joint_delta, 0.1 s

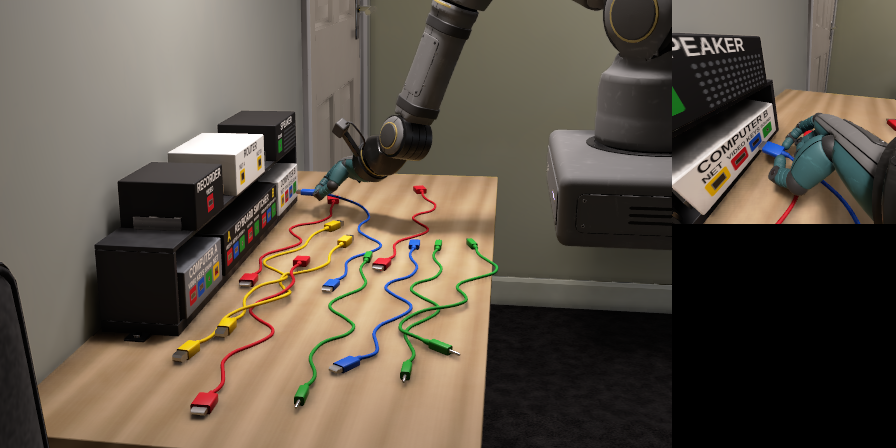R joints 42 63 12 100 10 -41 47, 539 -282 788, 74 10 -66, 11 -99 -2, 3, tips 15 30 90, 16 54 91, 5 37 54. Torso joints 579. Base. Camera 239 1168 1165, 17 -95 -28, -98 -18 -1

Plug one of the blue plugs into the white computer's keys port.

R485498491494529507481497t501508496i501492496m500500500 B500500500
